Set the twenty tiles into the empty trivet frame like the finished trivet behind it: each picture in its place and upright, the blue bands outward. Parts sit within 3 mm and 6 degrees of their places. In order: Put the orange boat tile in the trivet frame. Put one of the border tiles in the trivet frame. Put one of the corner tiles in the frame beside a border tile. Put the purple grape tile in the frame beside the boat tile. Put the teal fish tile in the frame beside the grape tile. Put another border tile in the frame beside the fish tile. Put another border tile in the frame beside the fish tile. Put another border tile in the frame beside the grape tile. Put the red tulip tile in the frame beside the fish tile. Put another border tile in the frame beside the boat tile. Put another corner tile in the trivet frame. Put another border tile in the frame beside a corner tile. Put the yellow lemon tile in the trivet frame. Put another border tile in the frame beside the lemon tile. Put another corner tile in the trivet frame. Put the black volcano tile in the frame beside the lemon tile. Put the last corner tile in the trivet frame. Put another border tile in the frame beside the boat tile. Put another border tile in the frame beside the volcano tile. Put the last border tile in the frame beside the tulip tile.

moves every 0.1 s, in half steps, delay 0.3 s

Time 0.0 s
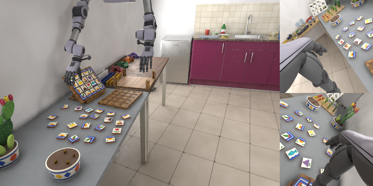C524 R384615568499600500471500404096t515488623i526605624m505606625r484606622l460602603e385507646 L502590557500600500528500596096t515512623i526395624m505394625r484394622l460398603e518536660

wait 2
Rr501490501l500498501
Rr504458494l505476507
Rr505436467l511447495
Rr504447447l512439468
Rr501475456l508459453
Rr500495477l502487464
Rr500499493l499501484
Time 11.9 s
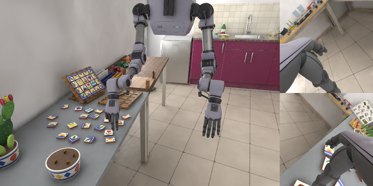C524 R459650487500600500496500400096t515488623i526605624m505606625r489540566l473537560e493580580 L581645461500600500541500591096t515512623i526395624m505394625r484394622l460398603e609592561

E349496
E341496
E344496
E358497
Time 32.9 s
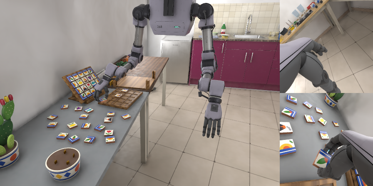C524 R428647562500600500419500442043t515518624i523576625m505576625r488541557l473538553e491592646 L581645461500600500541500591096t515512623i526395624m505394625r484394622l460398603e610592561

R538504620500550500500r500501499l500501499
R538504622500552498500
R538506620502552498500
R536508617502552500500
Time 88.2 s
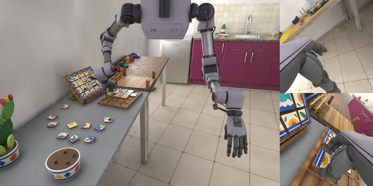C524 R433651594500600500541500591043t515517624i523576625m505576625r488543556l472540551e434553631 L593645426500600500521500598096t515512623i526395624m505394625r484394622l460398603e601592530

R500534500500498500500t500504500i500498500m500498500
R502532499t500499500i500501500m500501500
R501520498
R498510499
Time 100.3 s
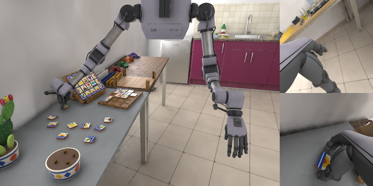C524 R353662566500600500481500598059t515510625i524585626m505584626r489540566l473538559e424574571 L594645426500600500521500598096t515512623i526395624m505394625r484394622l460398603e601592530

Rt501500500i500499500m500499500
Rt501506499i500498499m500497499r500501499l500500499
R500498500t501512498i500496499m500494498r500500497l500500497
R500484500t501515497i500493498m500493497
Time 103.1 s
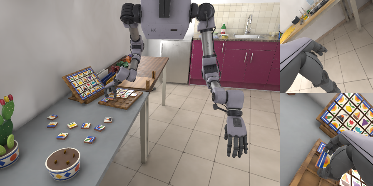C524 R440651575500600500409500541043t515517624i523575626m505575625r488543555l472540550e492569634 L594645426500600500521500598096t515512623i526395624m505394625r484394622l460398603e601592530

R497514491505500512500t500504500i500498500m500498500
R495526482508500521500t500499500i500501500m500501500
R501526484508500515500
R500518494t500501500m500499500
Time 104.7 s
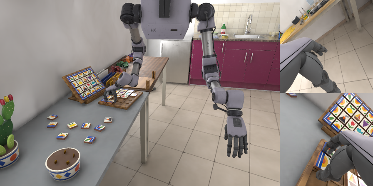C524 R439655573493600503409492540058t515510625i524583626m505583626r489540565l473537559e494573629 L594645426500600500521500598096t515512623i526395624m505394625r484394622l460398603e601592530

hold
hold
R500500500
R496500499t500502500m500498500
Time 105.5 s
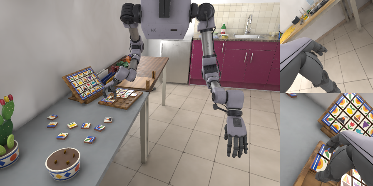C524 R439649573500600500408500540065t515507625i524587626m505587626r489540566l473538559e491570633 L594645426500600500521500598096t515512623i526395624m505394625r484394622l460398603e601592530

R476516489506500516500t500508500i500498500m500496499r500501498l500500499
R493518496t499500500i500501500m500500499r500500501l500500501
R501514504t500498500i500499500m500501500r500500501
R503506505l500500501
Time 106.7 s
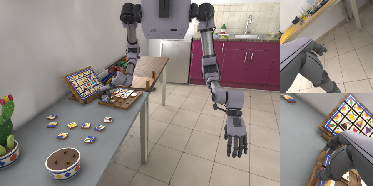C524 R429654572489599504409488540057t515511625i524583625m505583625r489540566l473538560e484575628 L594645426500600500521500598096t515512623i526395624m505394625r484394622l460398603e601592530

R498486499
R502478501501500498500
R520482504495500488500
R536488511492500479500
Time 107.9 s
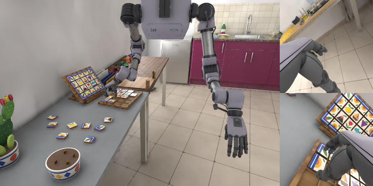C524 R440649575499600500408499540057t515510625i524583625m505583625r489540566l473538560e493568634 L594645426500600500521500598096t515512623i526395624m505394625r484394622l460398603e601592530

R456492443498512499500
R444490423501516498500
R433492407501516498500
R427494399500518500500
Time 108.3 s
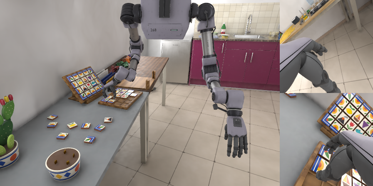C524 R438649572500600500409500542061t515509625i524585625m505584625r489540566l473538560e490571632 L594645426500600500521500598096t515512623i526395624m505394625r484394622l460398603e601592530

R424494396502520501500
R423496392502520501500
R425498394500520500500
R424500396500520500500
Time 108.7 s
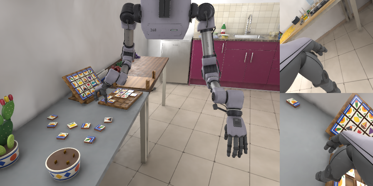C524 R424648553501600499415501553065t515507625i524587625m505587625r489540566l473538560e473583616 L593645426500600500521500598096t515512623i526395624m505394625r484394622l460398603e601592530

R426500399499518502500
R427504399499518502500
R432512405500518500500
R439518415500516500500
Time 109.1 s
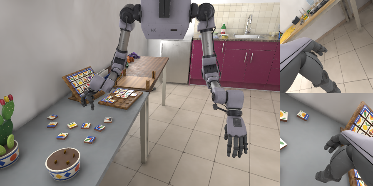C524 R407647530501600500425501566065t515507625i524587625m505587625r489540566l473538560e458591588 L593645426500600500521500598096t515512623i526395624m505394625r484394622l460398603e601592530

R459520442499510502500
R475520464499506502500
R490514485
R497504495
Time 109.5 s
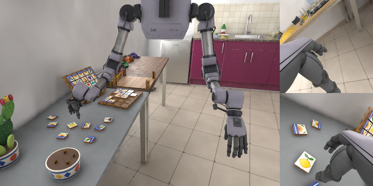C524 R392650509501600500434501575065t515507625i524587625m505587625r489540566l473538560e450588559 L593645426500600500521500598096t515512623i526395624m505394625r484394622l460398603e601592530

hold
hold
R500532500t500501500i500498500m500498500
R500558500500502500500t500502500m500499500
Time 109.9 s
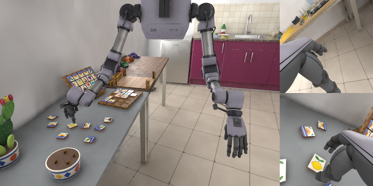C524 R388652504500600500436500577065t515507625i524587625m505587625r489540566l473538560e449586551 L593645426500600500521500598096t515512623i526395624m505394625r484394622l460398603e601592530

R502548501t500507500i500496500m500497500r500500498l500500498
R500526500t500502500r500500499l500500499
R498514499t500504500i499495500m500495500
R500506500t500506500i499492500m500492500r500500501l500500501
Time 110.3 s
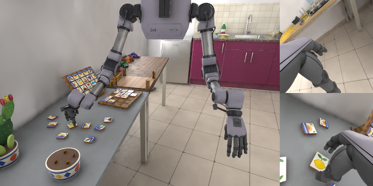C524 R388659504500600500437500578063t515507625i524586625m505585625r489540566l473538560e450585548 L594645426500600500521500598096t515512623i526395624m505394625r484394622l460398603e601592530

R500504500t500509500i499490500m500490500
R500502500t500511500i499489500m500489500
Rt500511500i500495500m500495500
Rt501503500i500499500m500500499
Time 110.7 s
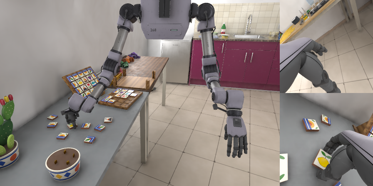C524 R388663504500600500437500578053t515512625i524580625m505581625r489540565l473538559e450585546 L593645426500600500521500598096t515512623i526395624m505394625r484394622l460398603e601592530

R502500501t501509498i500498499m500498499r500500498l500500498
R501486502t501514497i500494499m500494498r500500497
R501468502502500501500l500500497
R502458507t501514497i499491498m500491498r500500497
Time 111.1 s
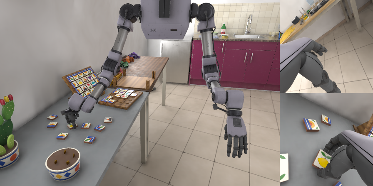C524 R388663504500600499437500578045t515516625i523575626m505576625r489540566l473538560e450585545 L593645426500600500521500598096t515512623i526395624m505394625r484394622l460398603e601592530

R508456515500498500500t501514498r500500497l500500498
R525450536500494500500i499491499l500500498
R542450562500490500500r500500497l500500498
R559468588500486500500
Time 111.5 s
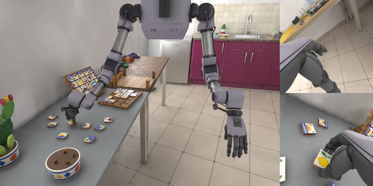C524 R389656505500600500437500578043t515517624i523575625m505575625r489540562l473538557e450586549 L593645426500600500521500598096t515512623i526395624m505394625r484394622l460398603e601592530

R571488606501484498500t502516498r500501497l500501498
R577498612502482499500
R577500612502482501500
R576502610500482500500r500501498l500501498
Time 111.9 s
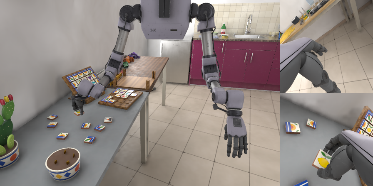C524 R399647520499600500430500572043t514516624i523574626m505574625r489540559l473538554e452590571 L593645426500600500521500598096t515512623i526395624m505394625r484394622l460398603e601592530

R576502610501482498500
R575502612501482498500
R574504609501484498500
R575504612500484500500
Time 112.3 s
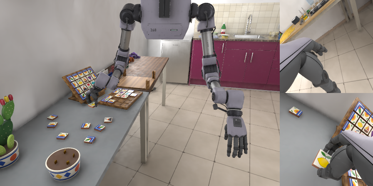C524 R416647545499600500421499561043t515516625i523574626m505574625r488541557l473539552e463588602 L593645426500600500521500598096t515512623i526395624m505394625r484394622l460398603e601592530

R575506612500482500500
R568510601500484500500
R560514586500486500500
R545514565500490500500
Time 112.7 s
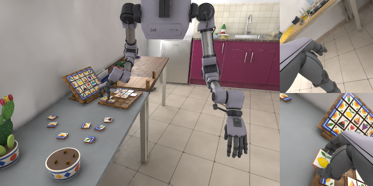C524 R433647569499600500414499550043t515516625i523574626m505574625r488542556l472539551e480576626 L593645426500600500521500598096t515512623i526395624m505394625r484394622l460398603e601592530

R531512544499494498500
R514508523
R504504507500498500500
hold
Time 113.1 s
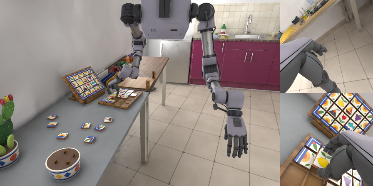C524 R445650586500600500409499542043t515516625i523574626m505574625r488542556l472539551e496562639 L594645426500600500521500598096t515512623i526395624m505394625r484394622l460398603e601592530

hold
R499514498505502512500t500512498i500494499m500495499r500501500l500501499
R501526496510502522500t500504500i500498500m500498500l500501500
R504526493508502517500t500499500i500501500m500501500r500499500l500499500
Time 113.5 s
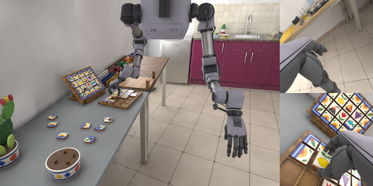C524 R446651588500600500409500541043t515516625i523574626m505574625r488542556l472539551e498559641 L594645426500600500521500598096t515512623i526395624m505394625r484394622l460398603e601592530

R503516497r500499500l500499501
R498508501
R498506501t501500500i500501500
Rt500498500i500503500m500503500
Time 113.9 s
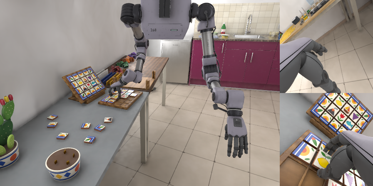C524 R446656587489599505410488542046t515514625i523575626m505575625r488542556l472539551e501564636 L594645426500600500521500598096t515512623i526395624m505394625r484394622l460398603e601592530

Rt500494500i501507500m500507500r500500502l500500502
Ri501508500m500507500r500499505l500499504
Rt500498500i500505500r500499505l500498505
R500496500499500498500r500499506l500499505
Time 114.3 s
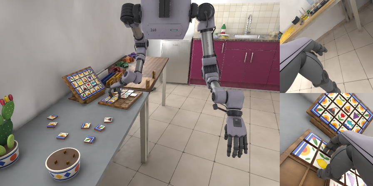C524 R446657588489599505410488542049t515513625i523577626m505577625r488541556l472539552e501565635 L594645426500600500521500598096t515512623i526395624m505394625r484394622l460398603e601592530

R498482501495500488500r500499505
R496468501492500479500t500499500i500502500m500502500r500500504l500500502
R492466491492498483500t500496500i500504500m500504500r500500503
R489468474497496495500l500500501
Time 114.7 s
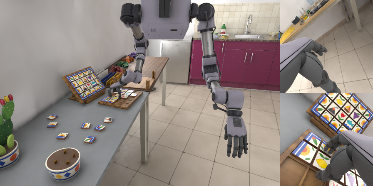C524 R446656588491600504410490542058t515510625i524583626m505583625r489540562l473538558e500564635 L594645426500600500521500598096t515512623i526395624m505394625r484394622l460398603e601592530

R480476446500492500500
R471480423500490500500t500499500
R459488405500488500500
R456496395500486500500
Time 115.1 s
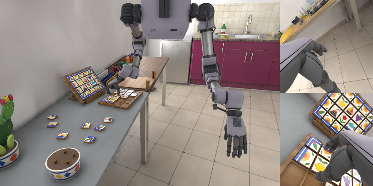C524 R444649584500600500408500540065t515507625i524587626m505586625r489540566l473538559e496561640 L594645426500600500521500598096t515512623i526395624m505394625r484394622l460398603e601592530

R454500388500484500500
R454500388500486500500
R454498388500486500500
R455500391500484500500
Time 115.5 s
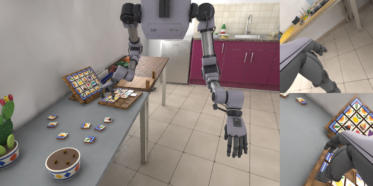C524 R435647563500600500405500531066t515506625i524587626m505587625r489540566l473538559e489573630 L593645426500600500521500598096t515512623i526395624m505394625r484394622l460398603e601592530

R456502393500484500500
R454502393499486502500
R454504388499486502500
R456506389500486500500
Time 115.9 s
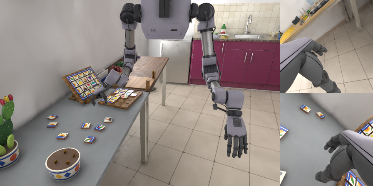C524 R425647538501600500402501519066t515506625i524587626m505587625r489540566l473538559e478586612 L593645426500600500521500598096t515512623i526395624m505394625r484394622l460398603e601592530

R460512403498486499500
R465518415498488499500
R474520438499492502500
R485518460499494502500
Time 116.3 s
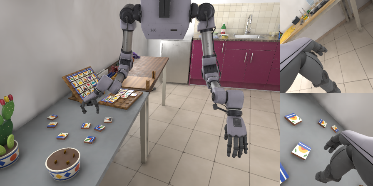C524 R415648514500600501400500509066t515506625i524587626m505587625r489540566l473538559e470592591 L593645426500600500521500598096t515512623i526395624m505394625r484394622l460398603e601592530

R493512481
hold
hold
hold
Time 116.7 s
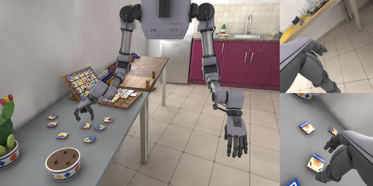C524 R410652502500600501400500503066t515506625i524587626m505587625r489540566l473538559e467594577 L593645426500600500521500598096t515512623i526395624m505394625r484394622l460398603e601592530

hold
R500530500t500501500m500498500
R500556500498500499500t500504500i500497500m500496500
R500548500m500496500
